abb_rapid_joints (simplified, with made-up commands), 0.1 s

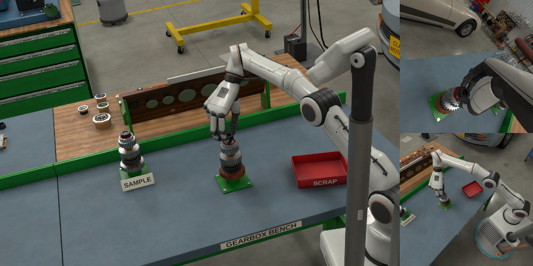R joints -28 51 38 -7 124 -147, 582 418 223, 2 1 -100, -70 71 -1, 29, tips 21 40 176, 34 90 177, 8 91 177, -15 61 79, -31 59 72. Torso joints 516. Base. Camera -1033 524 1249, 85 0 -53, -8 -99 -12
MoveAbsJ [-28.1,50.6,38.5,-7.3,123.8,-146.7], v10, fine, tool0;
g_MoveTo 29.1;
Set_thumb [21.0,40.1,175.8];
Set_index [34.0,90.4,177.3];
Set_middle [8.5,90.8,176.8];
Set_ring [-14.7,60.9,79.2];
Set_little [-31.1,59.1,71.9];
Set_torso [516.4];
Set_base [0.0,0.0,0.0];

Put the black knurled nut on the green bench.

MoveAbsJ [-28.3,51.9,36.3,-8.9,126.5,-147.7], v100, fine, tool0;
g_MoveTo 14.2;
Set_thumb [23.4,72.8,165.0];
Set_index [31.5,74.6,172.3];
Set_middle [7.9,76.7,170.9];
Set_ring [-14.6,61.1,79.0];
Set_little [-30.4,59.0,72.0];
Set_base [0.1,0.1,0.0];
